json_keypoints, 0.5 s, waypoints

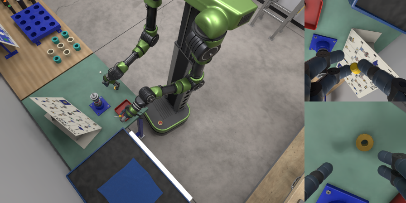R 467 -162 906, 1 0 -100, -73 68 -1, 64, tips 0 -41 145, 12 40 147, -12 40 146. L 525 182 1131, 51 -27 -82, 75 61 26, 12, tips 0 12 146, 12 -24 147, -12 -11 147. Base. Camera 592 595 2257, -23 -33 -92, -86 51 3
{"right": {"points": [466.1, -162.2, 1025.7, 497.5, -190.8, 906.0, 436.1, -134.1, 905.4], "thumb": [0.0, -40.9, 145.0], "index": [11.5, 39.8, 146.8], "middle": [-11.5, 39.6, 146.3]}, "left": {"points": [463.9, 215.1, 1228.8, 536.7, 192.0, 1134.9, 512.5, 172.3, 1126.5], "thumb": [0.0, 12.0, 145.8], "index": [11.5, -23.7, 146.6], "middle": [-11.5, -11.1, 147.5]}, "base": [0.0, 0.0, 0.000]}

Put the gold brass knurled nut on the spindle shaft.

{"right": {"points": [441.4, -165.5, 994.6, 472.0, -195.2, 874.8, 412.0, -136.2, 874.5], "thumb": [0.0, -41.2, 145.0], "index": [11.5, 40.6, 146.8], "middle": [-11.5, 39.5, 146.3]}, "left": {"points": [463.9, 215.2, 1228.9, 532.1, 188.3, 1133.3, 517.1, 176.2, 1128.1], "thumb": [0.0, 4.4, 142.9], "index": [11.5, -24.4, 147.1], "middle": [-11.5, 0.5, 143.1]}}
